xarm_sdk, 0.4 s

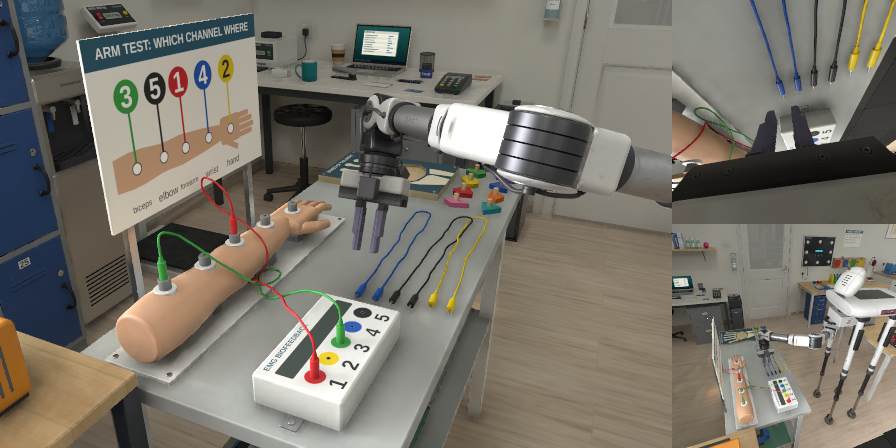R 771 141 89, -7 41 -91, -99 -15 1, 21. Base. Camera 349 920 540, 48 -77 -42, -85 -53 0
arm.set_servo_cartesian([770.5, 140.9, 88.8, 179.4, 24.3, -81.4])
arm.set_gripper_position(165)
base.move(0.0, 0.0, 0.0)

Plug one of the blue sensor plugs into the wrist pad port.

arm.set_servo_cartesian([769.3, 150.1, 36.0, 179.4, 24.2, -80.6])
base.move(0.2, -0.1, 0.0)
